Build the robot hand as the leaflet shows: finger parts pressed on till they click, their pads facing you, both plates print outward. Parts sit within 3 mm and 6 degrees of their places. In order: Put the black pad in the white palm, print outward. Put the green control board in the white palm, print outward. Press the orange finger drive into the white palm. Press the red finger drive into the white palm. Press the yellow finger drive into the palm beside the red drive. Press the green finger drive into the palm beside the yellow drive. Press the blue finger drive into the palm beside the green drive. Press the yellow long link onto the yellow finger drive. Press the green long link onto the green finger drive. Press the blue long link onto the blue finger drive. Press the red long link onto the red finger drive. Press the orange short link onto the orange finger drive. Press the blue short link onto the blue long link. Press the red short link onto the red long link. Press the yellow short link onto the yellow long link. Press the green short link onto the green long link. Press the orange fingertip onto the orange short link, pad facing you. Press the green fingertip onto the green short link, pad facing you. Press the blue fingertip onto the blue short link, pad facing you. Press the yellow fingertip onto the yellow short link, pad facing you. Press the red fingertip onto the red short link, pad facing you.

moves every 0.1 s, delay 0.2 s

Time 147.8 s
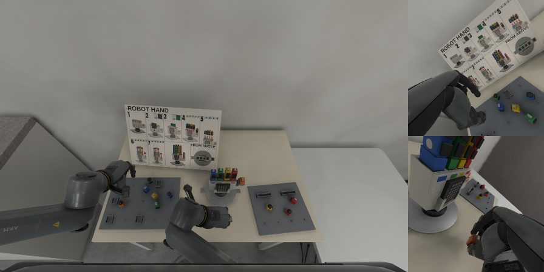C553 R516684292500600501599500517018t517530623i525565624m506564624r487540561e555626227 L432657315500600500500500400018t517478623i526429625m506456575r487460567e374559244 E500553

R518450522500469500500r500501497e530497498
R518449523500469499500e518496487
R518449522500469499500e512496485
R519450524501469499500r500501499e520495496
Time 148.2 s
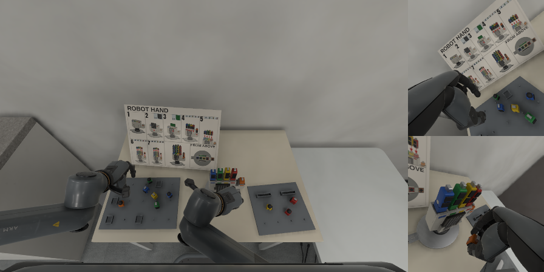C553 R524659303500600500577500564018t517530623i525564624m506564624r487541557e568625226 L431657315500600500500500400018t517478623i526429625m506456575r487460567e373559243 E500553

R522455527501470500500e532493510
R528470534500470500500
R531489538500469500500
R524516530501470500500
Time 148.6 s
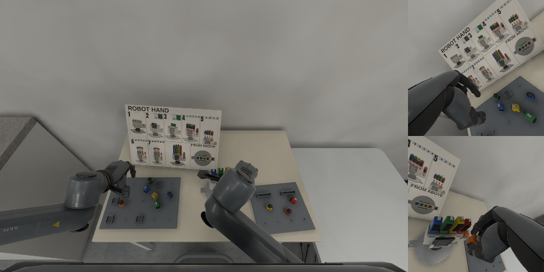C553 R532644314500600500545499589018t517530623i525564624m506564624r486542556e581622229 L432657315500600500500500400018t517478623i526429625m506456575r487460567e374559244 E500553

R514538517501472500500
R506544506501477500500
R502538501501483501500
R500524499501491501500
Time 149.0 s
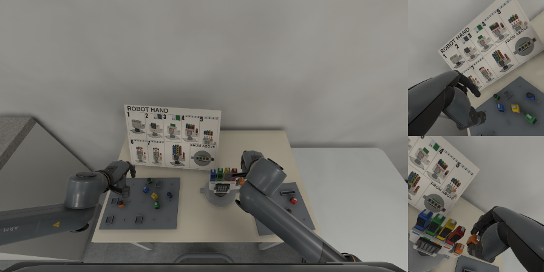C553 R539657323501600501502499600018t517530623i525564624m506564624r486542556e596614229 L432657315500600500500500400018t517478623i526429625m506456575r487460567e373559244 E500553

hold
hold
hold
hold
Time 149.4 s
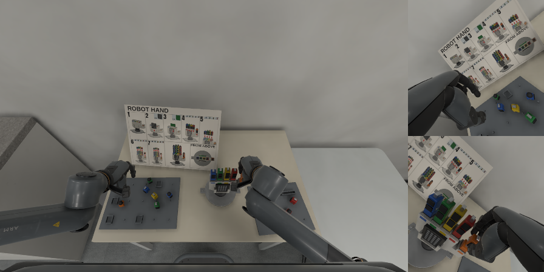C553 R539661323500600502497498600018t517530623i525564624m506564624r486542556e598613228 L432657315500600500500500400018t517478623i526429625m506456575r487460567e373559243 E500553

hold
R500502500499501499500
R500504501499501498500
R500504501
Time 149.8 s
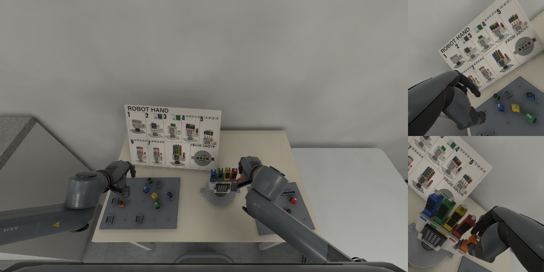C553 R539661323500600502498498600018t517530623i525564624m506564624r486542556e598613228 L432657315500600500500500400018t517478623i526429625m506456575r487460567e373559244 E500553

R500504500
R500504499
R500504499e502499501
R500504500
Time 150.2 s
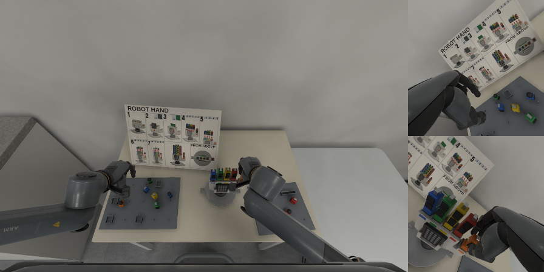C553 R539663323502600501498499600018t517530623i525564624m506564624r486542556e597614228 L432657315500600500500500400018t517478623i526429625m506456575r487460567e373559243 E500553

R500504500
hold
hold
hold
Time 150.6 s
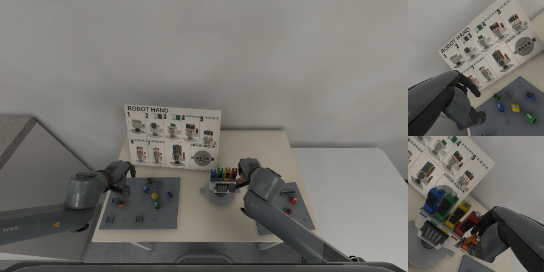C553 R539664323502600501498499600018t517530623i525564624m506564624r486542556e597613229 L432657315500600500500500400018t517478623i526429625m506456575r487460567e373559243 E500553

R500502500t503520493i499491497m500491496
R500505500t504527490i499487496m500487495
R500506500
R500508499i499486496m500487495
R500510500
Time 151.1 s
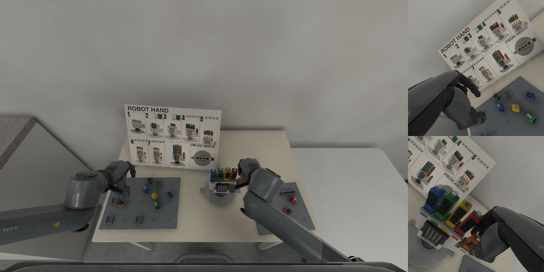C553 R539665324502600502498498600017t517530623i525564624m506564624r486542556e597614229 L432657315500600500500500400018t517478623i526429625m506456575r487460567e373559244 E500553

R500512500r500501500
hold
hold
R500507499
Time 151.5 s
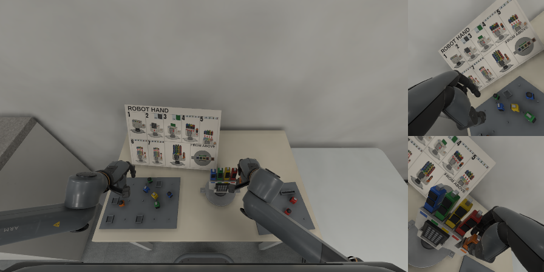C553 R539666324502600503498497600017t517530623i525564624m506563624r486543556e597614230 L432657316500600500500500400018t517478623i526429625m506456575r487460567e373560244 E500553

R500503499
R500500500
R500497499
R500496499
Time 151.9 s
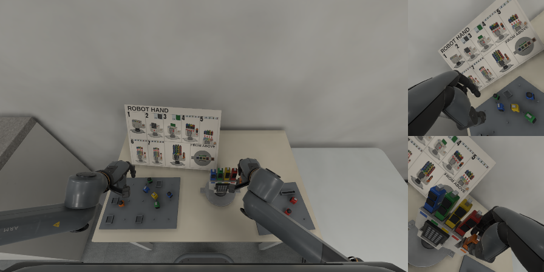C553 R539665323502600501498499600017t517530623i525564624m506563624r486543556e597614228 L432657315500600500500500400018t517478623i526429625m506456575r487460567e373559243 E500553

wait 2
Lt500501501i500498501
Lt500509502i501489502m500499511
Lt500520501i502481502m500489531
Lt501526500i503471499m500461546
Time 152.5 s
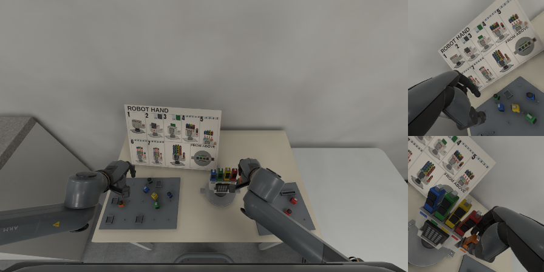C553 R539665323502600501498499600017t517530623i525564625m506564624r486543556e597614228 L432657315500600500500500400020t517479624i526428625m506457576r487460567e373559243 E500553

Lt501526497i502475496m500440536
Lm500448517
Lt500509497m500471502
Lm500490500
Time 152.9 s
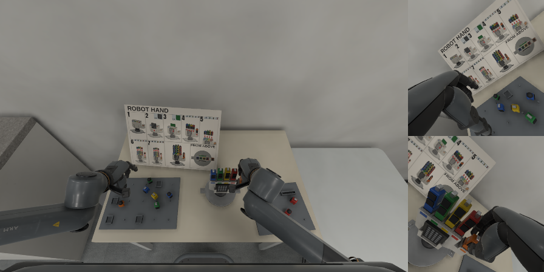C553 R539665323502600501498499600017t517530623i525564625m506564624r486543556e597614228 L432657315500600500500500400092t517509623i529398625m506403625r487460567e373559243 E500553

Lm500497500
Lt500501500
hold
hold
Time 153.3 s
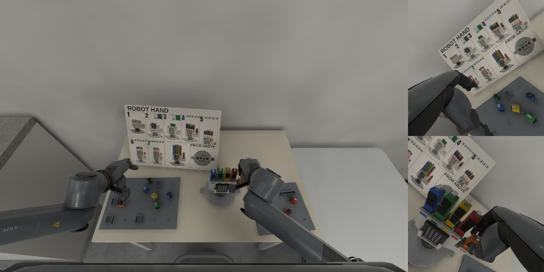C553 R539665323502600501498499600017t517530623i525564625m506564624r486543556e597614228 L432657315500600500500500400096t517513622i529398625m506393625r487460567e373559243 E500553

Rt502525490i499487495 Lt500499501i500498500
R499498500t501513496i500494498m500494497 Lt500494502i500504500m500506500
Rt500499500i500501500m500500501 Lt500489502i499510500m500512500
R500499499m500501500 Lt500490501i499512500m500512500
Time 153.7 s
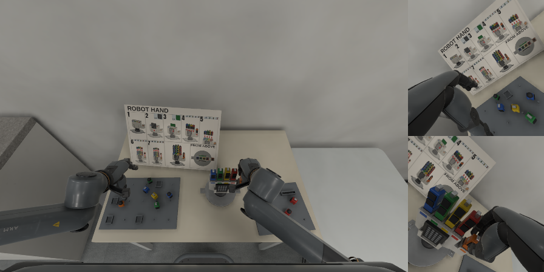C553 R539665323502600501498499600018t516530623i525564624m506564624r486543556e597614228 L432657315500600500500500400096t517512622i529398625m506394625r487460567e373559243 E500553

Rt500499500i500502500m500502500 Lt500489500i499511500m500512500
R500499499t500499500i500502500m500502499 Lt500489500i499511500m500512500
R501497499t500497500i500503500m500503500 Lt499488500i499511500m500512500
R504486499t500494500i501506500m500506500r500498504 Lt499487500i499511500m500512500
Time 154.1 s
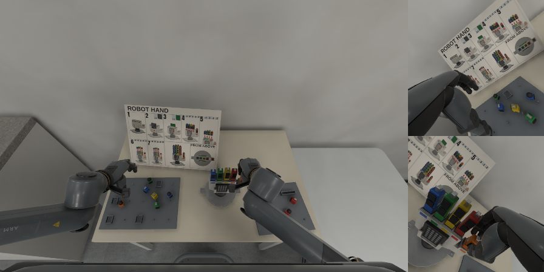C553 R539664323502600502498498600022t516528624i525566625m506566625r486543556e597614228 L432657315500600500500500400073t517499624i527412625m506408625r487460567e373559243 E500553

R511477499i500504500m500505500r500499505 Lt500489500i499511500m500512500
R529481497m500503500r500499505e521483491 Lt500490500i500505500m500511500
R547490495r500499505e530473482 Lt500491500i500504500m500505500
R556495493500501501500r500499505e531467478 Lt500497500m500503500
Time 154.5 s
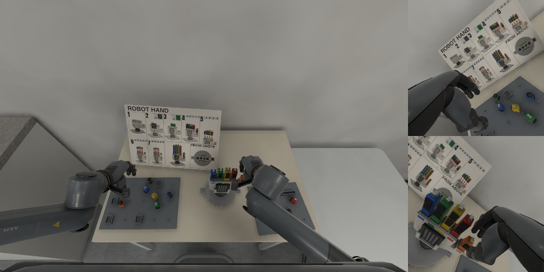C553 R546657322502600502498499600033t516522624i526571625m506572625r487542561e602610227 L432657315500600500500500400042t517484624i526426625m506425625r487460567e374559243 E500553

R559496493r500499504 L501501500500501501500t500497500
R559496493 L504513503501508505500i500503499m500503499r500500499
R557495494499501500500 L507527507501516510500i500501500m500501500
R557496494 L509542510503524514500
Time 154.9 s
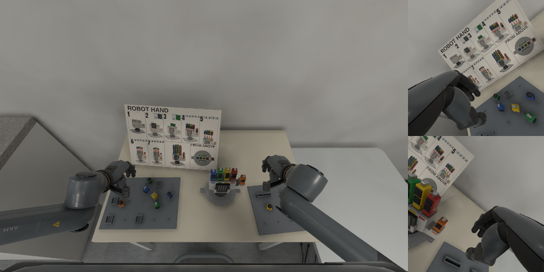C553 R567655320500600502499498600033t516522624i526571625m506572625r487541566e614594217 L432658316498600500498500400035t517479624i526428625m506428625r487460567e373562244 E500553

R558496494 L511552511504528516500
R558496494 L510550507505524513500r500500501e515538514
R554497494 L506540504504518509500
R538506495500501500500 L502523501502510505500
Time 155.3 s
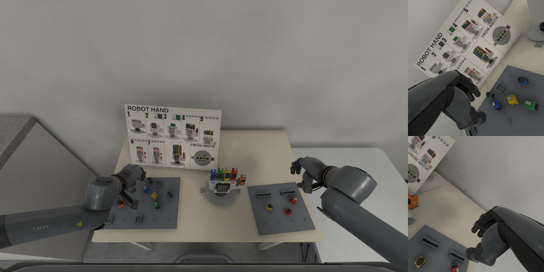C553 R595652317500600501499499600034t516522624i526571625m506572625r487540566e622577210 L436679320477597510460500408033t517478624i526429625m506429625r487460566e379579250 E500553

R521515497 L501507500
R509512498
L499500500
R500501500
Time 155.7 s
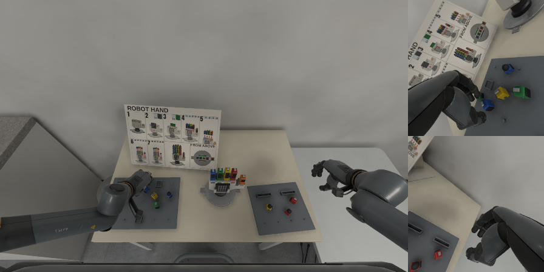C553 R606656316500600501500499600034t516522624i526571625m506572625r487540566e623573210 L436685321474596514452500412033t517478624i526429625m506429625r487460567e381583252 E500553

hold
L500501500
L501507500501500500500
L501514500
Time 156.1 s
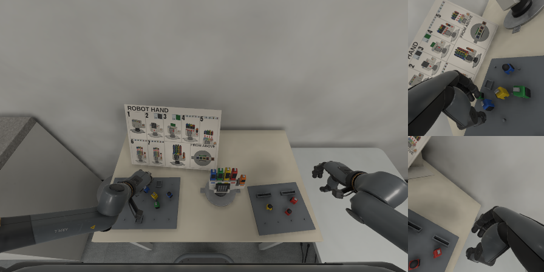C553 R606656316500600501500499600034t516522624i526571625m506572625r487540566e623574210 L436685321474596514452500412033t517478624i526429625m506429625r487460567e381583251 E500553

L501518500
L500517500t500497500i500504500m500503500
L500510500t500491500i499510500m500509500
Lt500495500i500504500m500503500
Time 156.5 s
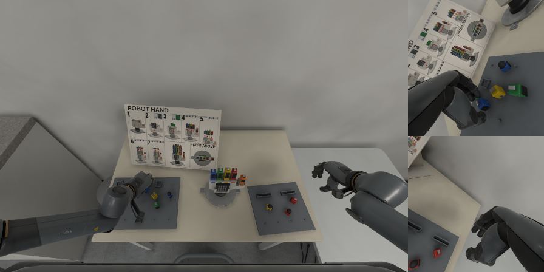C553 R606656316500600501500499600034t516522624i526571625m506572625r487540566e623574210 L436692321474595515452501412032t517478624i526429625m506429625r487460567e384588251 E500553

Lt500494499i500503499m500503499r500500499
Lt501490497i500505498m500504498r500500497
Lt501487496i499507498m500507498
L501497500r500500497
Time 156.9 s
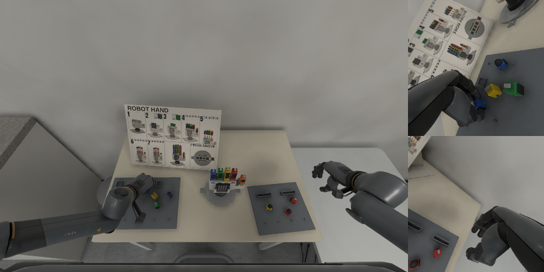C553 R606656316500600501500499600034t516522624i526571625m506572625r487540566e623574210 L436693321474595515452501412020t517471623i525435624m506434624r487460566e384589251 E500553

L505485500500499500500r500500497
L512472500500497500500r500500497
L527464501500494500500r500500497
L541462502500492500500r500500497e506501516
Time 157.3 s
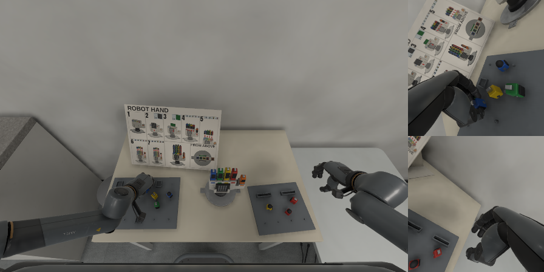C553 R606656316500600501500499600034t516522624i526571625m506572625r487540566e623574210 L439687321474596514454501411019t517470623i525436624m506435624r487460562e383586251 E500553

L548461501500491500500e511509519
L549460501500491501500r500499497e516516519
L549461501500491501500e521521521
L548460502500491500500e527522524
